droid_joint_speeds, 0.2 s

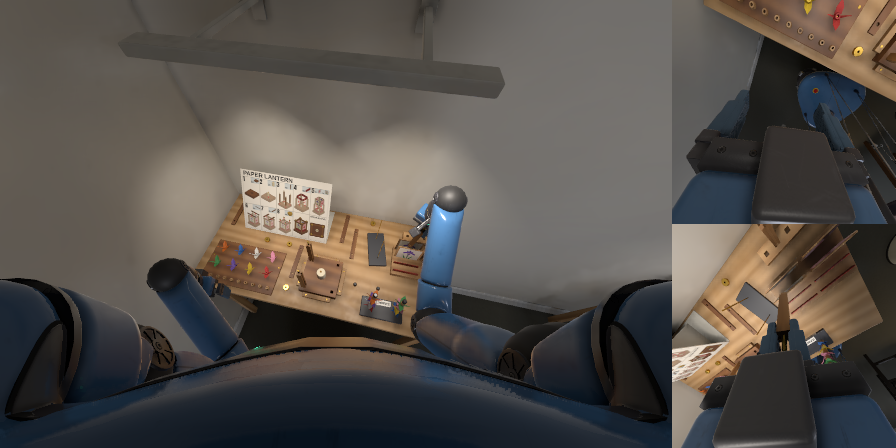R joints 11 10 113 0 -114 32, 495 -298 294, 16 -3 -99, -67 -73 -9, 17. L joints 40 -13 131 0 -112 -40, 292 396 254, 9 8 -99, 0 -100 -8, 94. Torso joints 839. Base. Camera 99 0 965, 54 0 -84, 0 -100 0

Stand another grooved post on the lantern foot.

[-0.43, -0.43, 0.49, 0.00, 0.01, 1.10, 1.00, -0.01, -0.01, 0.01, 0.00, 0.00, 0.01, 0.00, 0.000, 0.000, 0.000, 0.00]
